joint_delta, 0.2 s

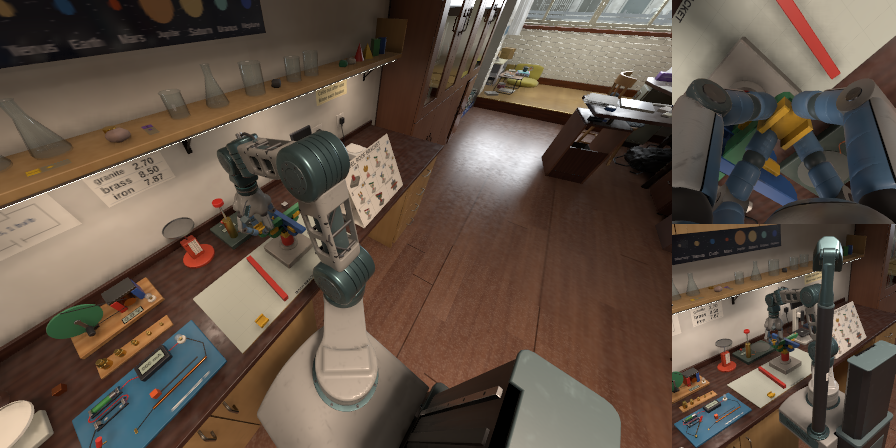R joints 46 -49 9 106 0 64 -2, 532 -103 224, 2 0 -100, 100 8 2, 25, tips 0 -22 156, 22 0 156, 0 23 156, -22 0 157. Torso joints 565. Base. Camera -5 104 778, 47 -51 -72, -74 -68 0

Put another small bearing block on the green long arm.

R499502502496500502499494t500499500i501500500m500501500r499500500 B500500500
